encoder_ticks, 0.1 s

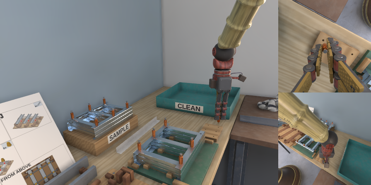R joints 77 46 14 76 1 43 -87, 189 -677 67, 1 1 -100, -15 99 1, 9. Torso joints 310. Base. Camera 341 145 431, 23 -93 -30, -97 -22 -7
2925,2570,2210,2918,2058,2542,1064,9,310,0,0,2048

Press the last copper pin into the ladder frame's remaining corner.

2900,2511,2221,2973,2058,2538,1088,0,310,0,0,2048
